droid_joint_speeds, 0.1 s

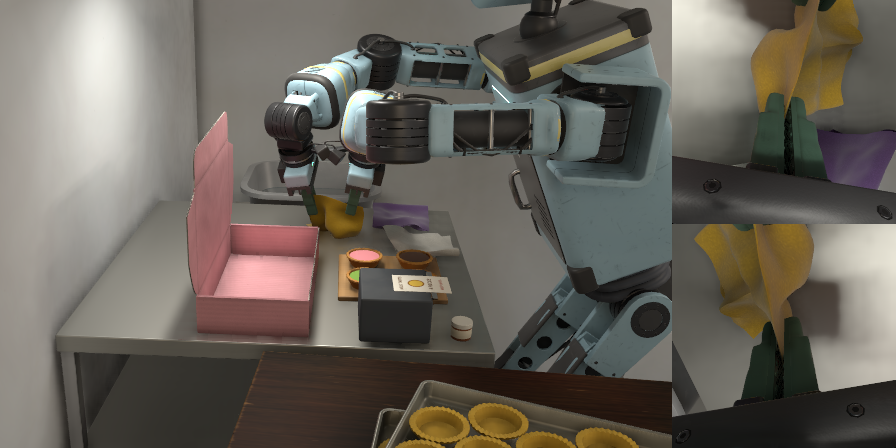R joints 119 -2 -112 62 109 -95 -113, 513 -31 65, -22 -30 -93, 9 94 -33, 3. L joints 116 22 -101 113 76 -61 91, 433 -19 72, 16 -33 -93, -10 -94 32, 3. Torso joints 433. Base. Camera 460 1450 580, 0 -94 -35, -100 -1 3

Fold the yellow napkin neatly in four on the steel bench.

[-0.12, -0.20, -0.02, -0.30, -0.03, -0.05, -0.03, 1.00, -0.10, 0.20, -0.05, 0.10, -0.11, 0.13, -0.08, 0.95, 0.000, 0.000, 0.000, 0.00]
